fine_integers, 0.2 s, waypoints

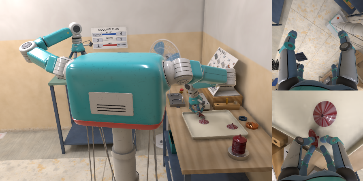R 482 -379 50, 17 -25 -95, 17 96 -22, 23, tips 0 -18 123, 18 0 123, 0 18 123, -18 0 123. L 368 356 397, 0 0 -100, 0 -100 0, 126, tips 0 73 123, 73 0 123, 0 -73 123, -73 0 123. Base. Camera -1036 -324 796, 91 21 -37, 21 -98 -5
48154,-37901,4951,2250,29186,-3502,2319,0,-1829,12286,1810,0,12266,0,1830,12310,-1805,0,12290,36811,35573,39748,31415,-2,-22,12610,0,7272,12312,7278,0,12309,0,-7277,12310,-7278,0,12309,0,0,0

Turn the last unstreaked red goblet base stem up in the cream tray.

48335,-38070,4311,2261,29269,-3307,1479,0,-1429,12286,1410,0,12266,0,1330,12310,-1405,0,12290,36758,35559,39737,31416,0,-9,12610,0,7273,12312,7281,0,12308,0,-7277,12309,-7280,0,12308,-15,-8,11
